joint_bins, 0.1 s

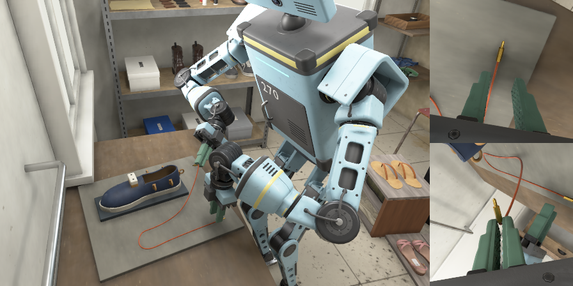R joints 66 38 -88 134 -17 -58 16, 394 2 138, 70 61 -37, -63 27 -73, 5. L joints 59 34 -54 118 46 -103 63, 413 157 57, 10 -3 -100, -2 100 -3, 26. Torso joints 435. Base. Camera 748 771 784, -39 -73 -56, -89 45 2

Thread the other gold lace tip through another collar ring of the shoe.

125 118 124 125 113 98 116 0 128 124 127 122 130 127 128 61 128 128 128 128
